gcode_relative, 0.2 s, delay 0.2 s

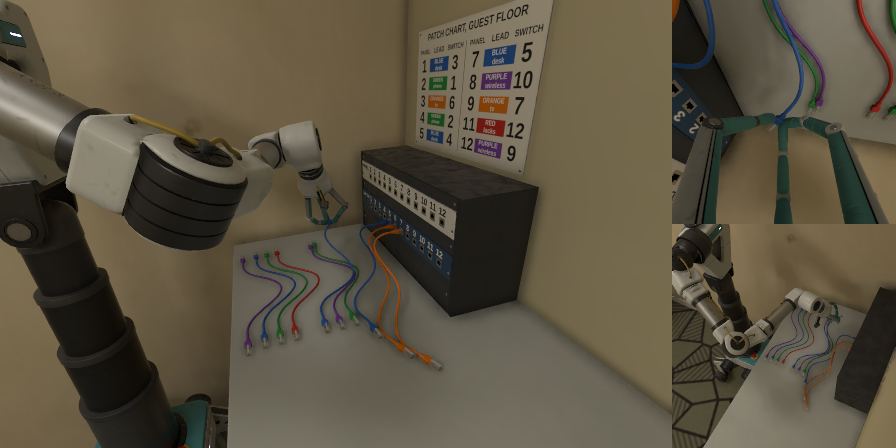R 574 131 915, 24 50 -83, -87 49 4, 7, tips 0 -21 199, 4 2 199, -5 1 199. Base. Camera 395 -685 1262, 22 89 -40, 96 -27 -6

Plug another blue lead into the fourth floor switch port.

G91 G1 X16.5 Y-8.2 Z7.3 A1.3 B-1.3 C-7.8 S10.5
